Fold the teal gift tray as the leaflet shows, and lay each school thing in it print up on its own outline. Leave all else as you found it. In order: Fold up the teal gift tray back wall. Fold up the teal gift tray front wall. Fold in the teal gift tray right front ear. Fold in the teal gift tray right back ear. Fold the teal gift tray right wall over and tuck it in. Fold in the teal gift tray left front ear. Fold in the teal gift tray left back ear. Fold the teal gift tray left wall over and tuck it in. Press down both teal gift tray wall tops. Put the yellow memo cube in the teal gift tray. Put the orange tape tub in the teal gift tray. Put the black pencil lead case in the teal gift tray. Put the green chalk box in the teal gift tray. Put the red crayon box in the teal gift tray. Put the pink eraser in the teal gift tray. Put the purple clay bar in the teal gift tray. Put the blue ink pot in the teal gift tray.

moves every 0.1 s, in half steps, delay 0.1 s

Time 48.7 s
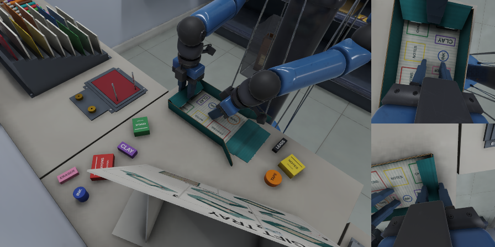C553 R505638393498600501425498566030e548577460 L530642375462586534568501573034e624577385

R495510503504500503494
R491520505507500507500
R491522509507500507500
R488518510505500507500
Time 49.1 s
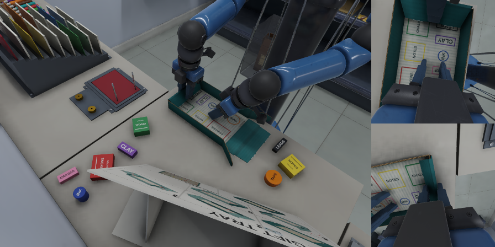C553 R503641394495600505425493566024e548577459 L530642375462586534568501573034e624577385

R493514507503500505492
hold
R498508502502500500492
R500514502
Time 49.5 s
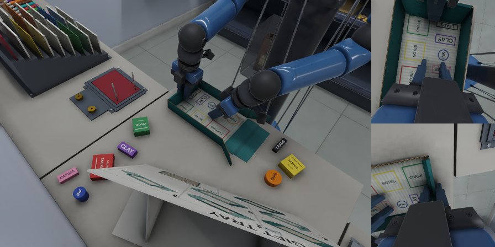C553 R502642395493600506425491566018e548577459 L530642375462586534568501573034e624577385

R500522502502500500493
R500528502
R500528502504500503494
hold
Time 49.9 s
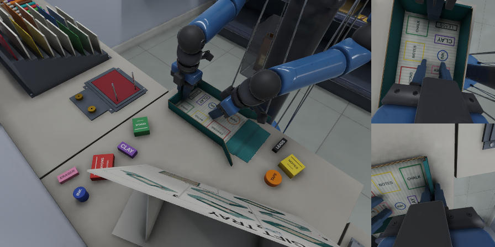C553 R502644395493600506425491566012e548577459 L530642375463586534568501573034e624577385

R502514500502500500495
R502506500
R502496500502500500515
R502494500
